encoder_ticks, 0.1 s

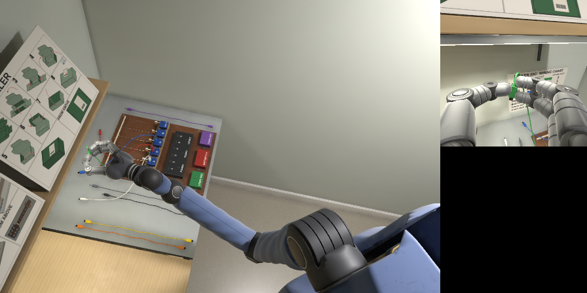R joints -6 12 52 120 -4 -42 109, 527 -898 423, 63 -76 -13, -77 -63 -7, 5, tips 0 -15 158, 15 12 160, -15 13 160. Torso joints 933. Base. Camera 505 -137 1557, -32 -45 -83, -90 42 12
1978,2189,2641,3410,1997,1568,3287,5,0,-15,158,15,12,160,-15,13,160,933,0,0,2048

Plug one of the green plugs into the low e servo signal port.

1936,2246,2674,3365,1793,1679,3459,0,0,-11,156,15,10,158,-15,10,158,933,0,0,2048
